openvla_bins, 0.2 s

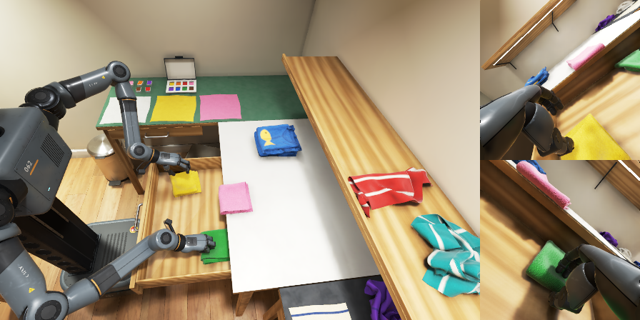R -158 376 1010, 16 60 78, 98 -21 -4, 38, tips 16 20 123, 26 74 124, 6 74 125, -13 40 67. L -291 58 1128, 25 58 78, -96 27 11, 56, tips 17 -10 123, 27 -83 124, 6 -82 125, -13 -40 66. Base. Camera 1721, 5 -64 -77

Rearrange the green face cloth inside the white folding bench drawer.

128 129 129 128 129 127 102 128 128 128 128 128 128 128 128 128 128 128 128 128 128 128 128 128 128 149 128 128 128 128 128 128 128 128 128 128 128 128 128 128 128
